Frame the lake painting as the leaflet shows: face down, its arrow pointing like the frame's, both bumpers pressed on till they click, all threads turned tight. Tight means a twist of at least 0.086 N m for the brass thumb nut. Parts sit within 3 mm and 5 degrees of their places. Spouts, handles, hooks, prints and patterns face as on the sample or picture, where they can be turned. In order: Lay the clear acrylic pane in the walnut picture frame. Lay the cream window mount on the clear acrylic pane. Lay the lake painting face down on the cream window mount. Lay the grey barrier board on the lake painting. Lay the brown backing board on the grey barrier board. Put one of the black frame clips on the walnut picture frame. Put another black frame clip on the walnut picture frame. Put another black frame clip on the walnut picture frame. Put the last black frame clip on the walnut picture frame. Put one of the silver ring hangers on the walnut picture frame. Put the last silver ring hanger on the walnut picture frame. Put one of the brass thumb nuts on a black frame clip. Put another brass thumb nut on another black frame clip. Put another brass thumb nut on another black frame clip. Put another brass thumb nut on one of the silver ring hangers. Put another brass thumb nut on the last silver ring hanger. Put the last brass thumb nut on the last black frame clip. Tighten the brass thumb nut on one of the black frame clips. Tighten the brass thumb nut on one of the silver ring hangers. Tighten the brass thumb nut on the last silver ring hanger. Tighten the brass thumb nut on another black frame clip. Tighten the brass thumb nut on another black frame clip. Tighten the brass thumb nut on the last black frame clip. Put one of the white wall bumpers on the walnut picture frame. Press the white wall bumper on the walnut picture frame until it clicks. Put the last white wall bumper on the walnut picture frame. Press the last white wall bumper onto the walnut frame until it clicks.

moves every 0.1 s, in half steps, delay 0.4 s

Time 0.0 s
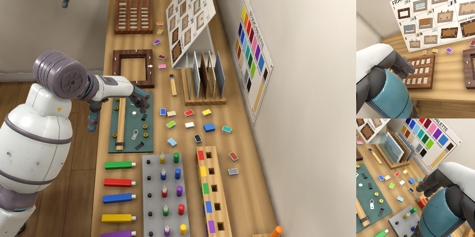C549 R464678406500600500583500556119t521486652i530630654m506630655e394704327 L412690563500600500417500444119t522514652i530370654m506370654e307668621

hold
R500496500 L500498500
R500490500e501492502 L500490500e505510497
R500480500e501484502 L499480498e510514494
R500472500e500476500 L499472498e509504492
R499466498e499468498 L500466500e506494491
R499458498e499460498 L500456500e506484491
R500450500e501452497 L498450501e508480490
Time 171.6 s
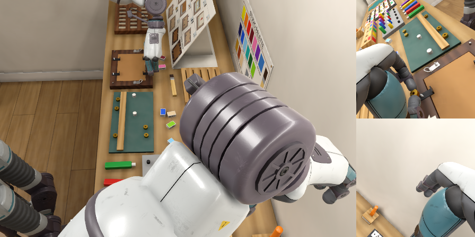C549 R539610311500600500594500533119t521486652i530630654m506630655e444626249 L480737513500600498495502600002t524458632i527427635m509445581e385634563

L500508500
L500508500e504496500
L500506500
L500506500t500498500
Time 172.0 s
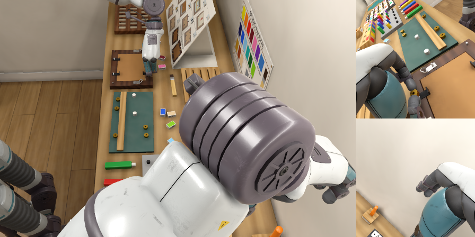C549 R539610311500600500594500533119t521486652i530630654m506630655e444626249 L479738513500600498495502600002t524458632i527427635m509445581e385635563

Lt500499500i500501500
Lt500501500i500499500
hold
Lt500501500i500499500
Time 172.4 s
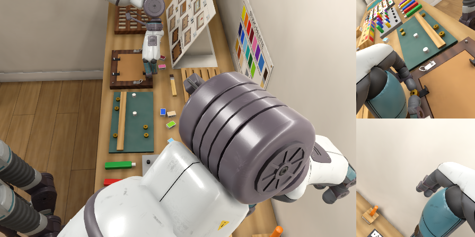C549 R539610311500600500594500533119t521486652i530630654m506630655e444626249 L479740513500600498495502600002t524458633i527427635m509445581e386635563

Lt500502500i500499500
Lt500504500i499497500
Lt500505500i499495500
Lt500503500m500500501
Lm500501506
Lm500501509
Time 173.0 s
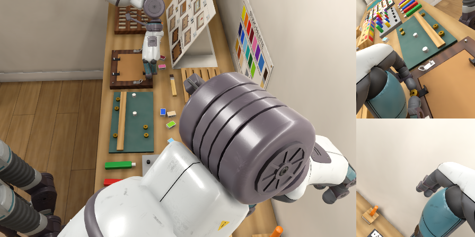C549 R539610311500600500594500533119t521486652i530630654m506630655e444626249 L479740513500600498495502600006t524461633i527425635m509445581e386635563

L500494500i500499500m500501509
L501486502m500499506
L507480500t500500501
L514478501m500499502
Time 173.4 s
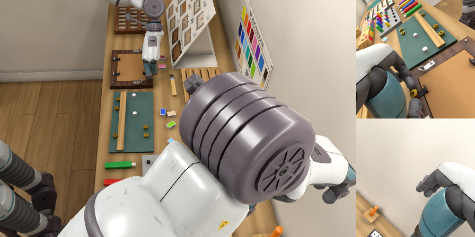C549 R539610311500600500594500533119t521486652i530630654m506630655e444626249 L479740513500600498495502600010t524464633i526421635m509446586e386635563

L517482501
L517490501
hold
L503500501
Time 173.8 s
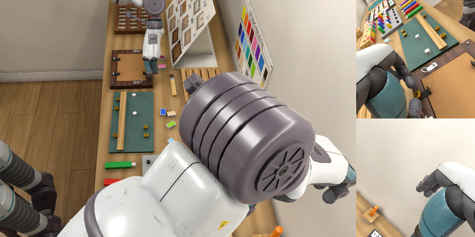C549 R539610311500600500594500533119t521486652i530630654m506630655e444626249 L480736513500600498495502600011t524464633i526420635m509445592e386633563

hold
hold
L501496490500502500500
L503490475501504502500
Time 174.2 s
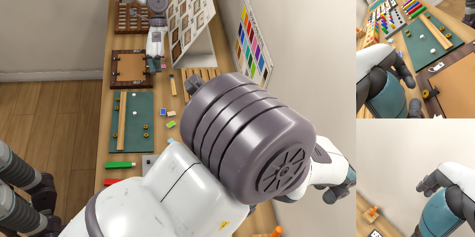C549 R539610311500600500594500533119t521486652i530630654m506630655e444626249 L482735514500600498495502600011t524464634i526420635m509445593e388633562

L504482453501510502500
L504476434501516502500
L501476417503520501500
L498478405504524502500
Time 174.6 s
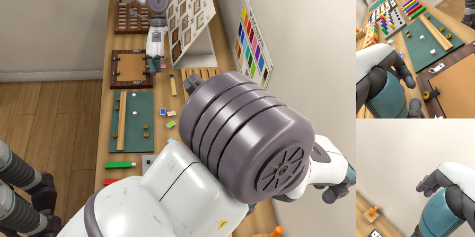C549 R539610311500600500594500533119t521486652i530630654m506630655e444626249 L483734511500600498496502600011t524464634i526420635m509445593e389633562

L495484397502524503500
L495488397502524503500
L493498396499524503500e556504473
L494504398498522501500
